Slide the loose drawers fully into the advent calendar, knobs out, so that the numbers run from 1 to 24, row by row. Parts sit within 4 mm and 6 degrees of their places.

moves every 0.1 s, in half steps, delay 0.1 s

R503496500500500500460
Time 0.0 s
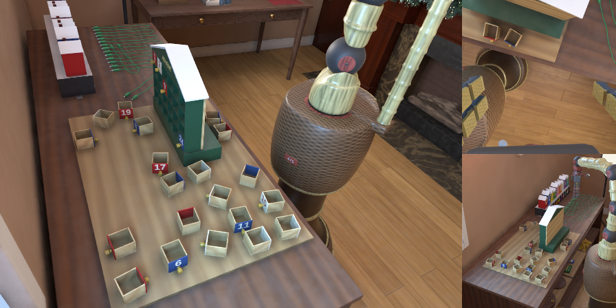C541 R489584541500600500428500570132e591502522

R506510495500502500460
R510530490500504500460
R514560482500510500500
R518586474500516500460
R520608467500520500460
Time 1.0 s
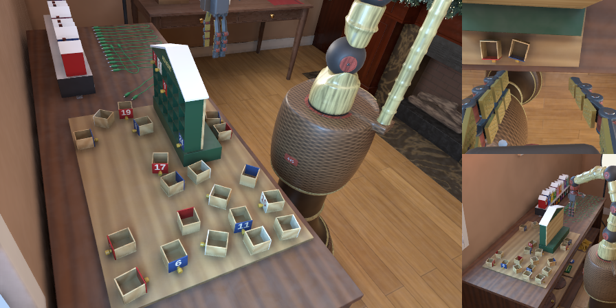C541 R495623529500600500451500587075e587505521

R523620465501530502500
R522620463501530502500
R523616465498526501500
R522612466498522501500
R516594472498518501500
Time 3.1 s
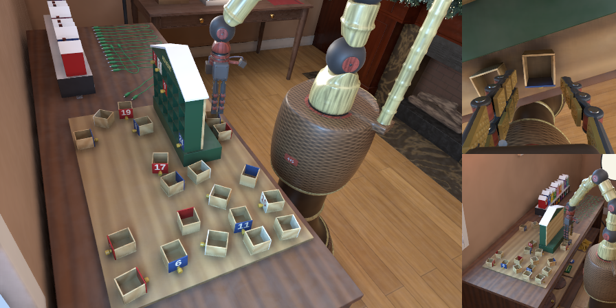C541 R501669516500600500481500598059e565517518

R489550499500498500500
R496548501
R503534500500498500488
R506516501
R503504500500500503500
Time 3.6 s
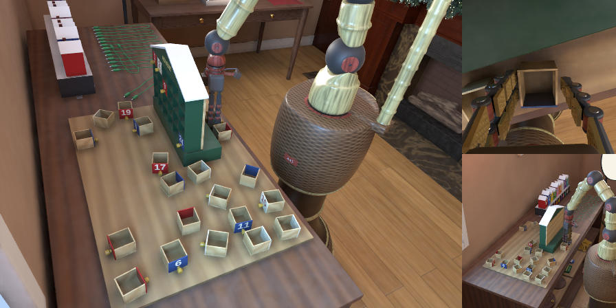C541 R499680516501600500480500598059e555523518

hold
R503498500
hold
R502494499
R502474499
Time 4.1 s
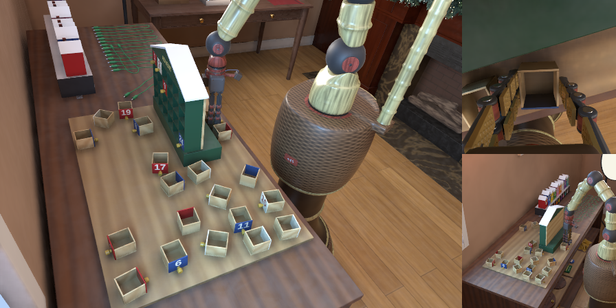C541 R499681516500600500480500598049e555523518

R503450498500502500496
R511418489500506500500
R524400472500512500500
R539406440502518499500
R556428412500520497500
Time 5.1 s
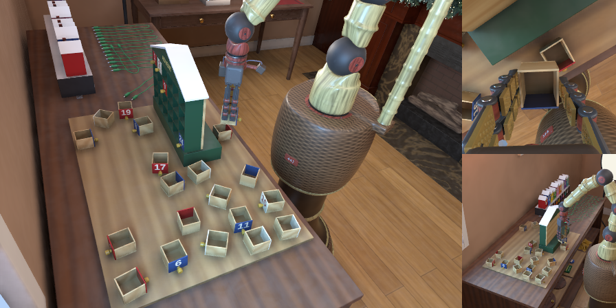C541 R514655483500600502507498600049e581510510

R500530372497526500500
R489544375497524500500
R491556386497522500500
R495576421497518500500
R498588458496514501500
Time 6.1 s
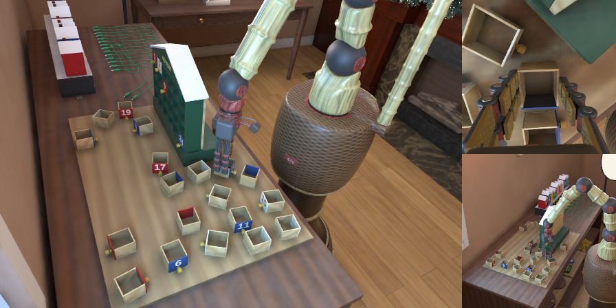C541 R512679449501600500532500595049e561525486

hold
hold
hold
hold
hold
hold
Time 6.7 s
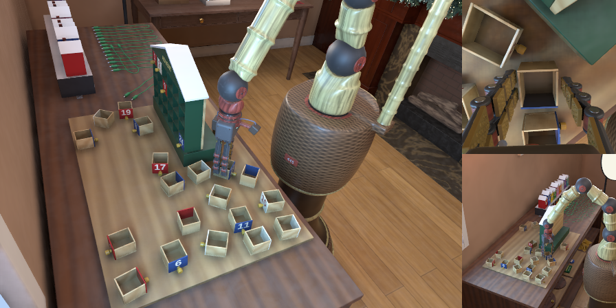C541 R512680449501600500532499595059e560526485

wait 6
R501476504
R502452509500498500500
R499432531498486501500
R499432561500472500500
R499450594500456500500
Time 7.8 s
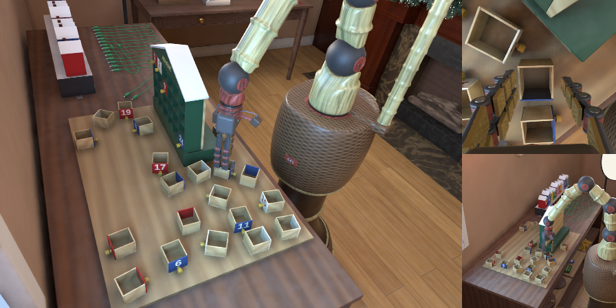C541 R512673451501600500528500596059e565522489

R500474611500446500500
R499490620500440500500
R497494618503440500500
R497496618503442500500
R498500612503450500500
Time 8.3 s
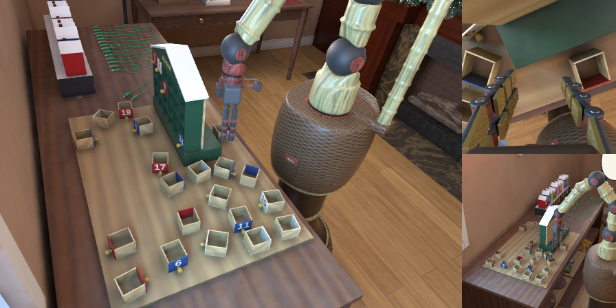C541 R512666478500600499483501599059e572515504

R501506590501464502500
R502512562503478500500
R502510532
hold
R501500502
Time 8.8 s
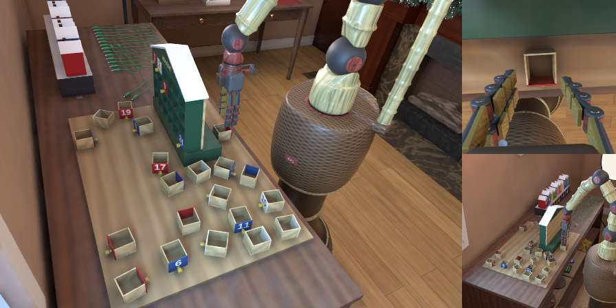C541 R511668498500600500456500590059e572515511

hold
hold
hold
R496508498498498501500
R490522497
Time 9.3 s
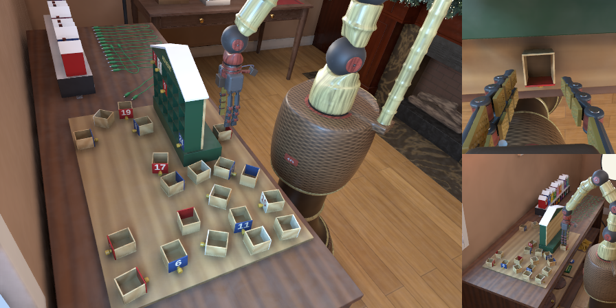C541 R511668498500600501456500590059e572515511

R490538497
R492548499500498500500
R497544500
R500534500498498501487
R503518500498500501500
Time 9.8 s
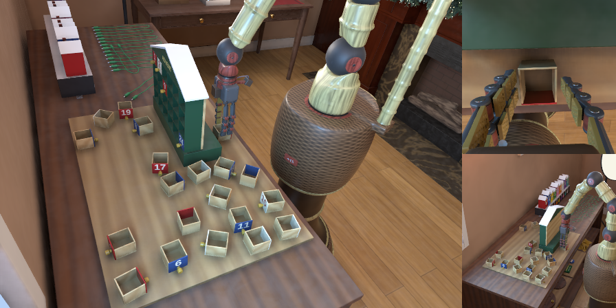C541 R509679497500600500455500589059e562520509

hold
R504498502
R503498500
hold
R503494500
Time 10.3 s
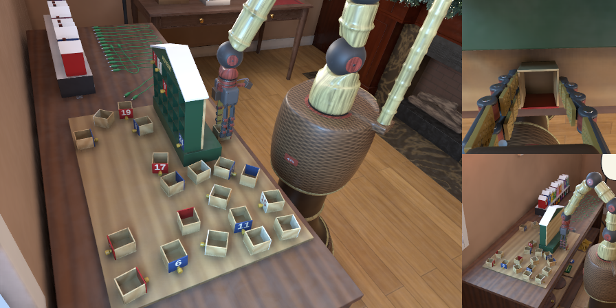C541 R509681497500600499455500589049e561521509

R503478500
R502456499500502500496
R508428491500514500500
R519414478500528500500
R537430449502542499500
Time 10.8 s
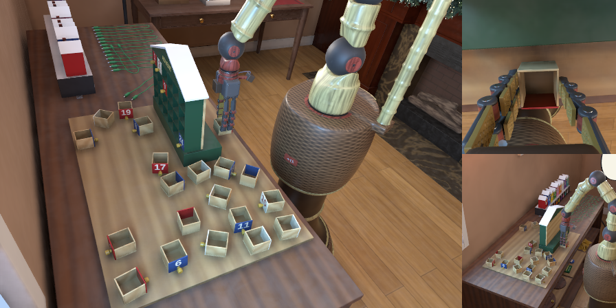C541 R510671496500600499460500592049e567517510

R552460423502550499500
R561484405502554499500
R563496404499556498500
R562514410498556497500
R556532419496552498500
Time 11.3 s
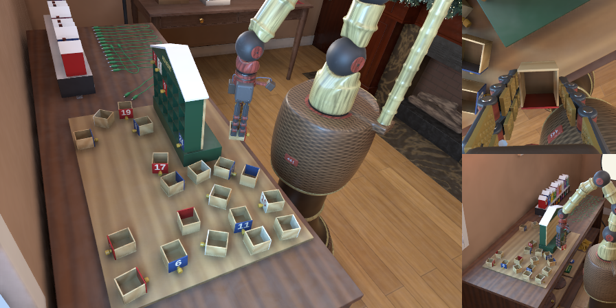C541 R523664476500600501504499600049e580512506

R538556448496540498500
R519568475497528500500
R505560496497516500500
R501540502
R502520503
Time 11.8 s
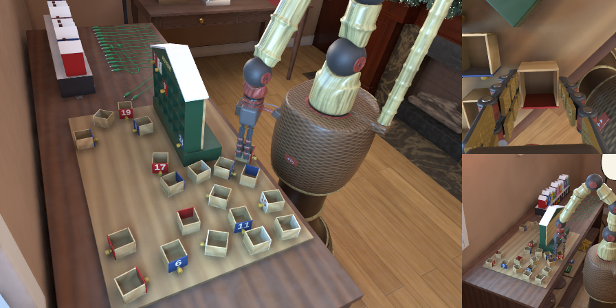C541 R529678466501600500531500595049e573518496

R504512505500500500510
R501504502
hold
hold
hold
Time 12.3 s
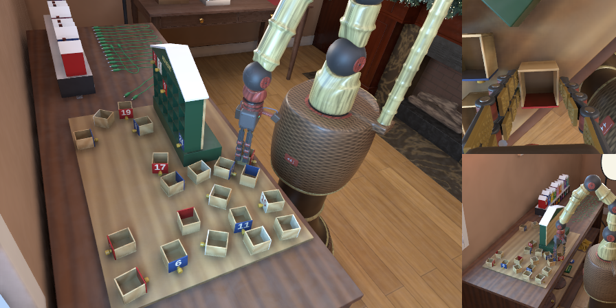C541 R529680466501600500531500595056e571520495

hold
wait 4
R501494502
R501486502e494488495
R501472502e491474495
R500458503e491462495
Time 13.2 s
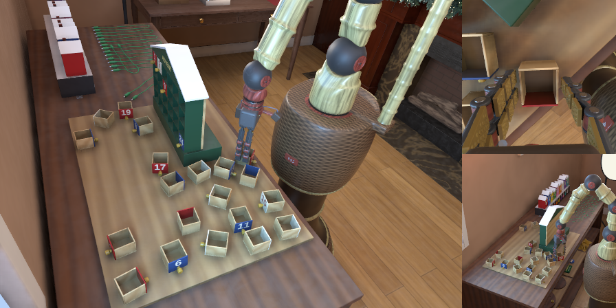C541 R529678466501600500531500595059e571519495

R500448503e496454498
R501438502e501448502
R501438502e503448500
R502442503e500452500
R501450502e495454496
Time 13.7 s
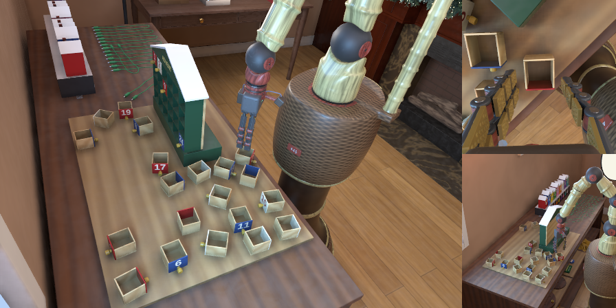C541 R529665466501600500531500595059e572506495

R501450502e495454496
R501452502e494456495
R501450502e495456496
R501452502e495456496
R501452502e495456496
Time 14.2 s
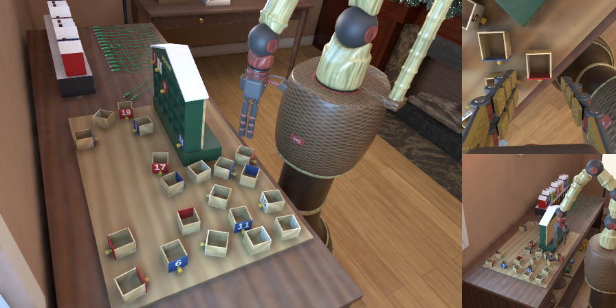C541 R529653466501600500531500595059e572494495

R501450502e496456498
R500454503e495458496
R500464503e490464493
R502478503e485478491
R501490502
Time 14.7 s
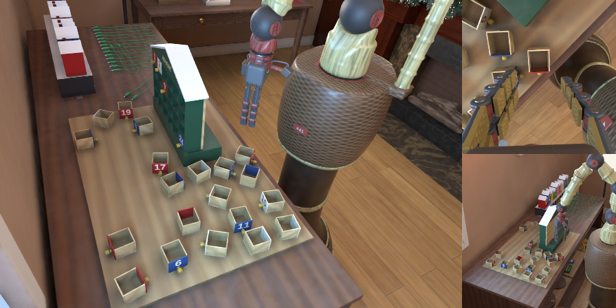C541 R529642466501600500531500595059e571483495

hold
hold
hold
hold
R495502481499502498505
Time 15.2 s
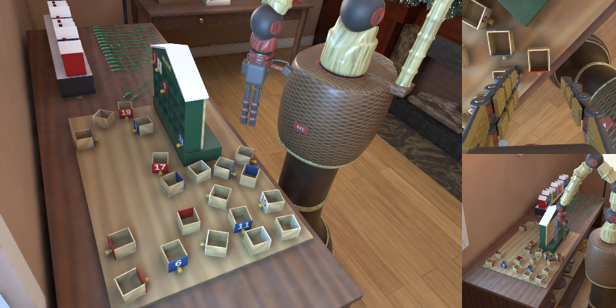C541 R529642466501600500531500595059e570481495

R486510455499506498500
R463518425499510498500
R442518408498512497500
R420516405496516495500
R406512413496518495500
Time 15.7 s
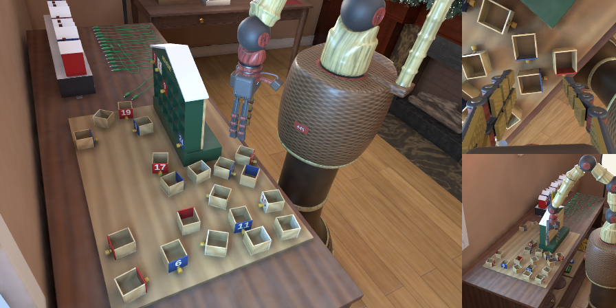C541 R520646450503600499538500593064e563487486

R393506426495522494500
R384500435494522495500
R377496445494524495500
R376496457495524496500
R373498476494526495500
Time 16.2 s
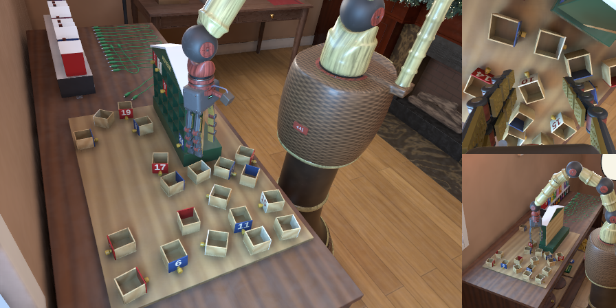C541 R491648432509600495555499584064e546500476

R372502500494526495500
R380502537492526496500
R394504572493526498500
R417504602493526498500
R434504618493524498500
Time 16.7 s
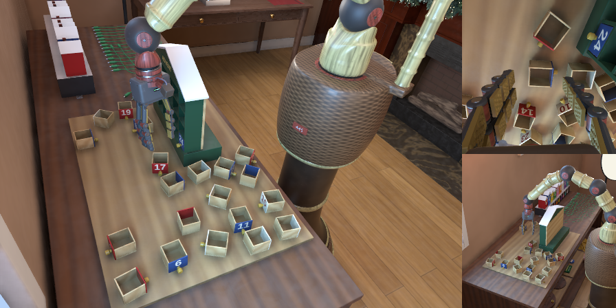C541 R461649439512599488572500569064e528513480

R449504625495524496500
R452506625495522496500
R454508624495522496500
R454508624496520498500
R457504621496518498500
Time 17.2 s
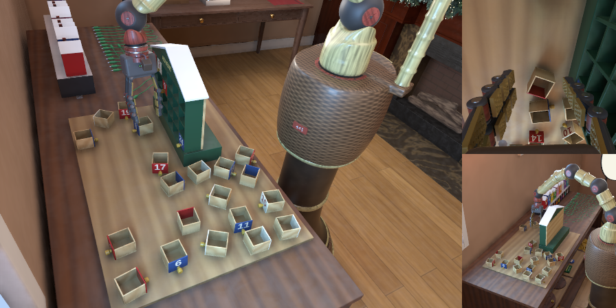C541 R447652470513597480585500553064e518517499

R459504614497514500500
R468502593500510500500
R479500564500506500500
R490498530
R500498510
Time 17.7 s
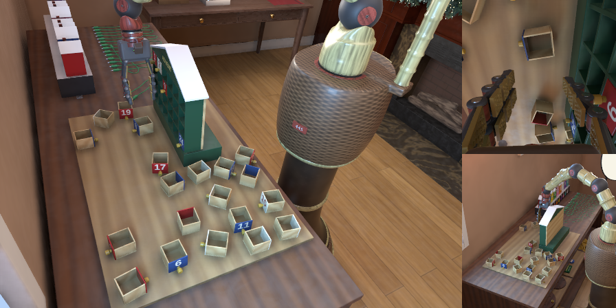C541 R438653494512596476590500544064e513521514

hold
R504496499
hold
hold
hold
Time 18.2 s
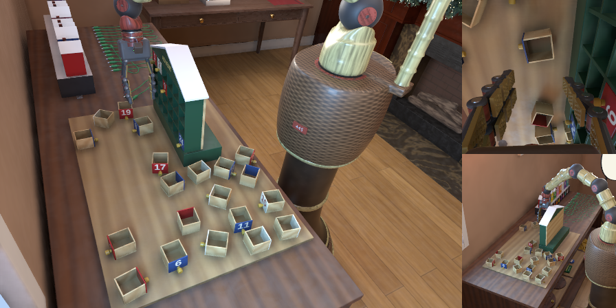C541 R438653495512597477590500544064e513521515

R504494499
hold
hold
hold
hold
R501510502500498500500
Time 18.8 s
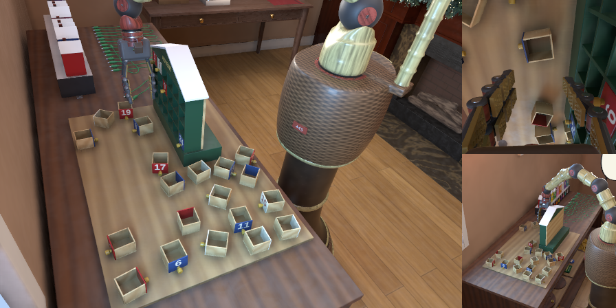C541 R438653494512597477590500544064e513521515

R501526504500494500500
R500546507500488500500
R500556510500484500500
R500562510500484500500
R500562510500490503500
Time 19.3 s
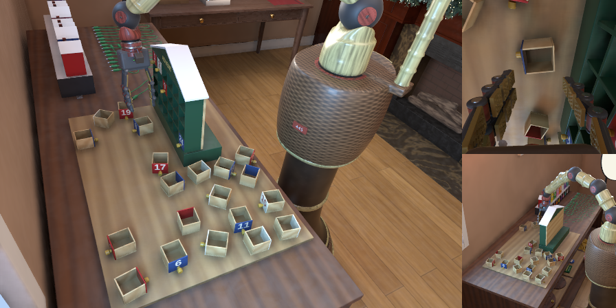C541 R437663496514596478585499552064e509528515

R500560507500496503500
R504558505
R504550502
R503536500500500500487
R502518499
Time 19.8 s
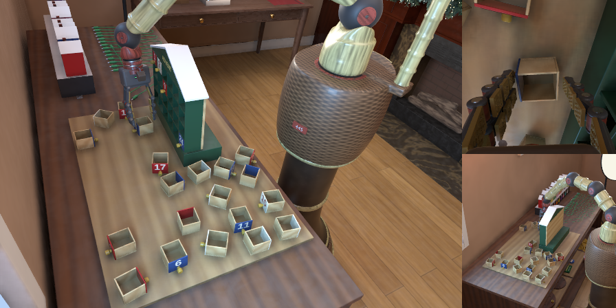C541 R437679497515596478584500555064e505540516

R503506500
hold
hold
hold
R502492499
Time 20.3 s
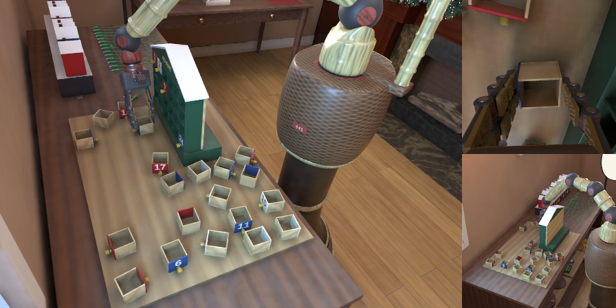C541 R437681497515596478584500555054e504543516

R502474499501498502500
R500448497501494502496
R501422484500478500500
R503412465499460498500
R500434432499446498500
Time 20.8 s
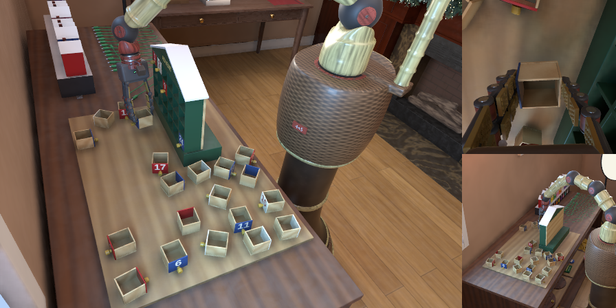C541 R436670495516597480578500563054e506537515

R497464404500438500500
R497490391502430499500
R497496391500428500500
R498496396499430498500
R498496396497430500500
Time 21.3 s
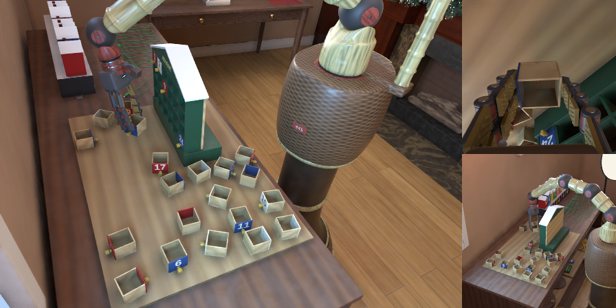C541 R435664471525596493530499595054e505540498

R498504396498432501500
R498520398498436501500
R500548427500446500500
R502572460500456500500
R504568489498476501500
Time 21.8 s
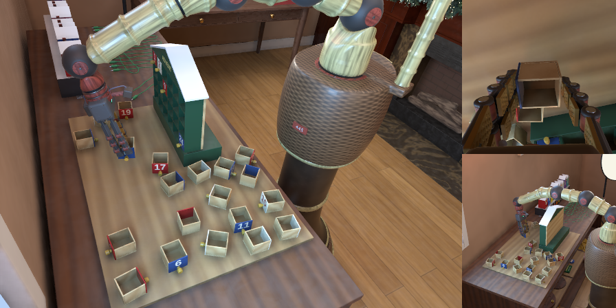C541 R433671448526596507475499597054e505558480

R503544500
R502520503
R507512502498500501510
hold
hold
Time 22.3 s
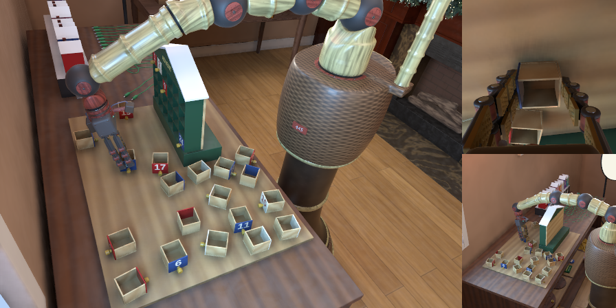C541 R433680447525596508468500595054e504568478

hold
hold
R504496502
hold
hold
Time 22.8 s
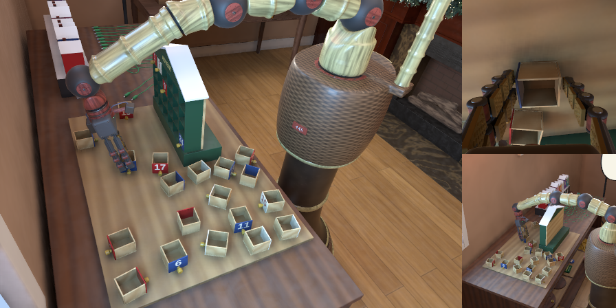C541 R433681447525596508468500595064e504568478

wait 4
R506494501
hold
hold
hold
R506472501500500500534
R506442501500502500500
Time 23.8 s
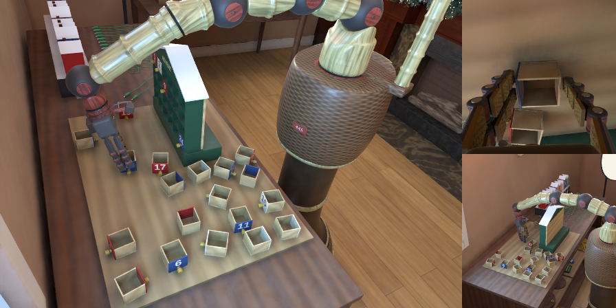C541 R433680447525596508469500595064e504568478

R504404505500512503500
R504382512499524506500
R503370530499538506500
R502372549499546508500
R502378562499552508500
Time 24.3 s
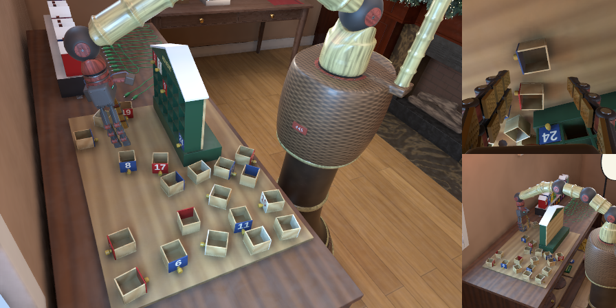C541 R434655451523597503488500599080e507546481

R499378561500554510500
R501382560502556509500
R502384559503558508500
R506386561505560509500
R514386565506560508500
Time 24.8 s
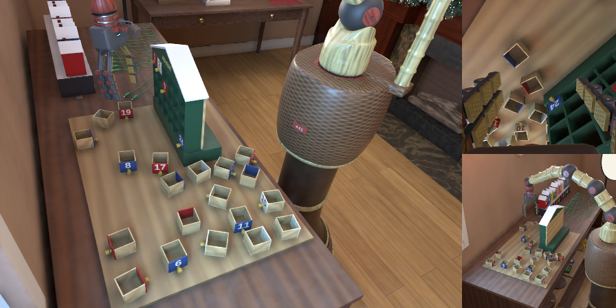C541 R433626466513599494536501593098e517517494

R532392568506558508500
R549402573508556507500
R572420574509554505500
R589438573509552505500
R604460566508546504500
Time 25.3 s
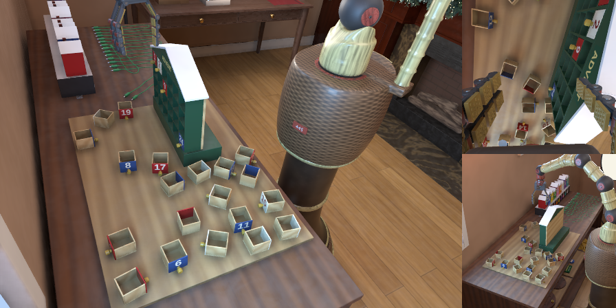C541 R445602484503600496577501563098e535493505

R609476560507538502500
R594490547506526501500
R569496530504514499500
R537500515
hold
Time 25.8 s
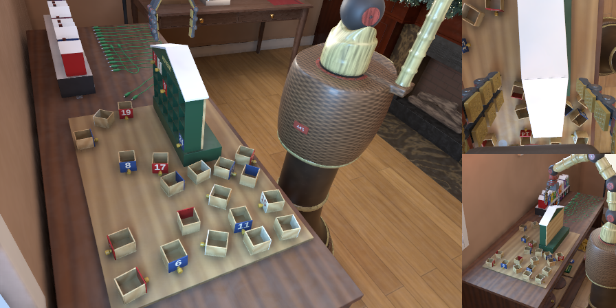C541 R467598496499600499591501541098e557479511

hold
hold
R508506504
R512516506502498499500
R509534505502496499500
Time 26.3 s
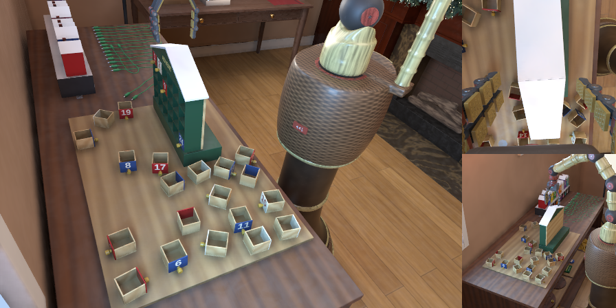C541 R467600497500600500591500542098e557479511

R504546502500496500500
R503554500
R503550500
R506542501
R506528501
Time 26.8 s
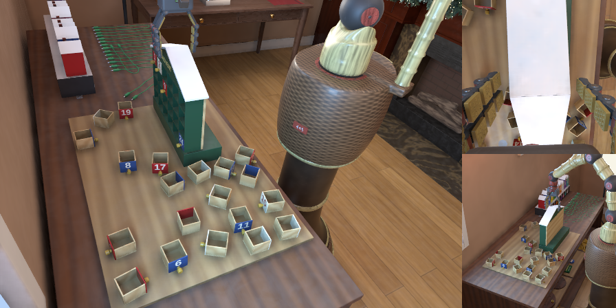C541 R467613497501600500590499544098e552483511

R504512499
hold
hold
R503494500500500500460
R503496500500500500460
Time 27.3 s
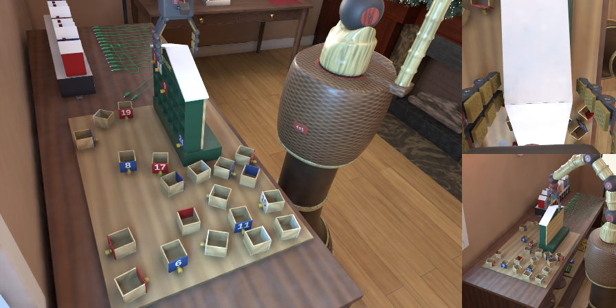C541 R468616497500600500590500544098e551484511

R503496500500500500460
hold
hold
R503496500500500500460
R503496500500500500460
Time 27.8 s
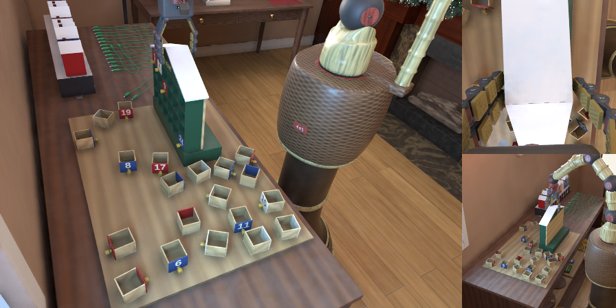C541 R467616497501600500590499544086e550484511

R503496500500500500460
R504496502500500500460
R503496500500500500490
R504496502500500500490
R504496502500500500490
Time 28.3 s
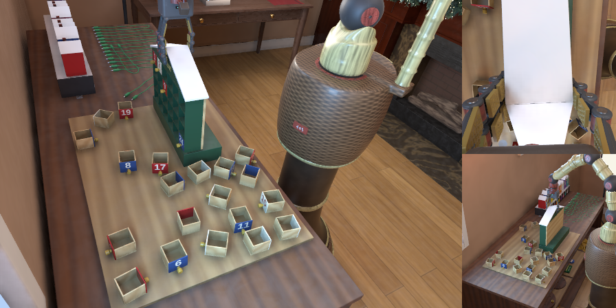C541 R467616497501600500590499544069e550484511

hold
hold
hold
R503490500
R503484500
R503478500
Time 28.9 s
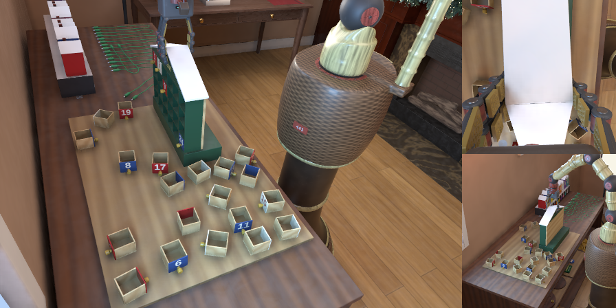C541 R467616497501600500590499544069e550484511

R503472500
R503466500
R503462500
hold
hold
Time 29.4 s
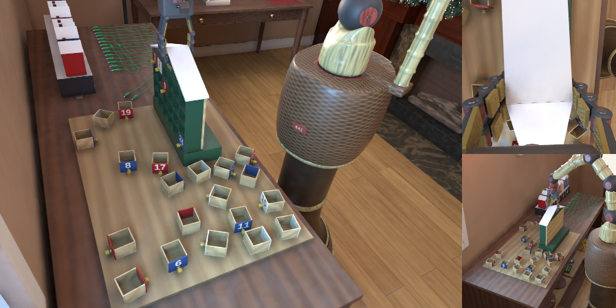C541 R468615497501600500590499544069e552483511

R502472499
hold
hold
R503470500
R504468502
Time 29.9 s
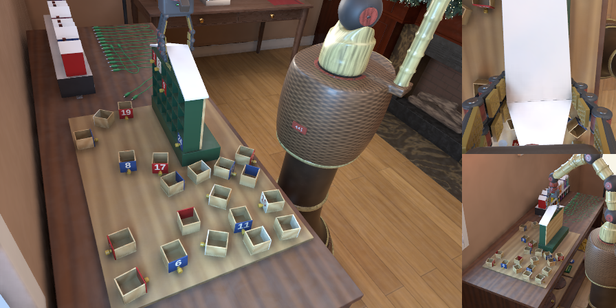C541 R467614497501600500590500544069e552483511

R507468502500498500500
R508472501500492500500
R513456500502484496500
R514456499504478495500
R517462499503472498500
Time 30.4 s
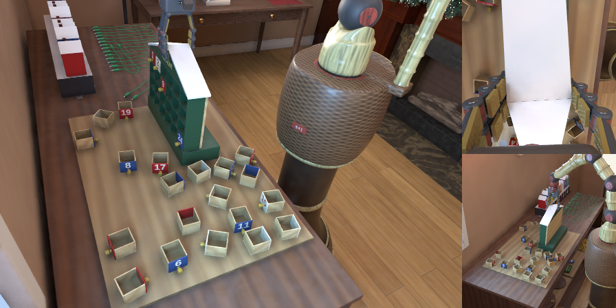C541 R468612497500600499587501549069e555481511

R520478497500466500500
R523480497500462500500
R522472499503462498500
R522474499503464498500
R519476498503466498500
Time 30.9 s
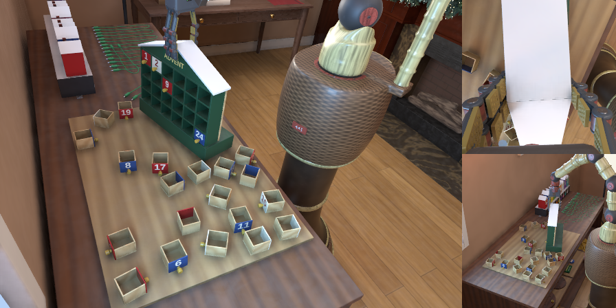C541 R473610497500600499566501575069e558479511

R518476497502466499500
R515476496503464500500
R515476496503464500500
R515476496504464499500
R513476497504464499500
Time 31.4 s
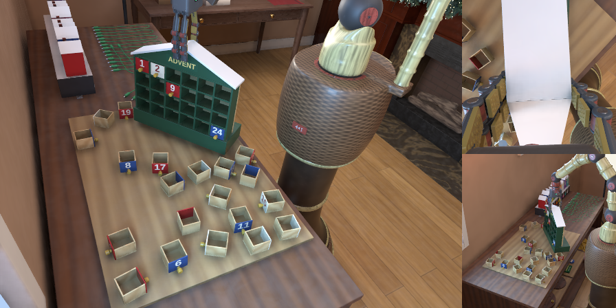C541 R476610496500600499536501593069e560479511

R510476497504464499500
R506474495503466500500
R505474496503466500500
R504474495503464500500
R503476498504464502500
